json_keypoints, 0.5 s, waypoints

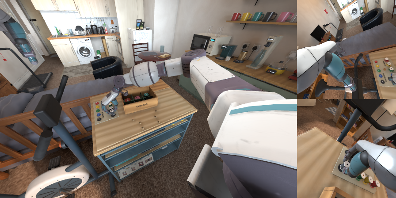R 741 -253 64, 3 0 -100, 38 93 1, 19, tips 21 38 153, 33 77 154, 9 77 155. L 831 -41 492, 0 0 -100, -100 0 0, 119, tips 22 14 152, 30 -130 154, 6 -130 154. Camera 180 -62 620, 52 -56 -64, -73 -68 0
{"right": {"points": [737.6, -252.1, 183.5, 734.1, -270.7, 63.4, 748.7, -234.7, 63.7], "thumb": [21.0, 37.7, 152.9], "index": [33.3, 76.8, 154.4], "middle": [9.4, 77.1, 155.0]}, "left": {"points": [830.6, -41.4, 611.7, 761.6, -41.5, 491.4, 900.6, -41.3, 492.0], "thumb": [21.5, 13.5, 151.9], "index": [29.9, -129.6, 153.6], "middle": [5.8, -130.1, 154.5]}}

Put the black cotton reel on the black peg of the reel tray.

{"right": {"points": [737.7, -251.8, 172.2, 737.1, -263.5, 52.2, 746.0, -241.5, 52.4], "thumb": [22.6, 46.6, 150.9], "index": [32.7, 72.8, 153.5], "middle": [8.5, 73.1, 153.0]}, "left": {"points": [830.7, -41.2, 611.3, 761.7, -41.4, 491.0, 900.7, -41.1, 491.5]}}
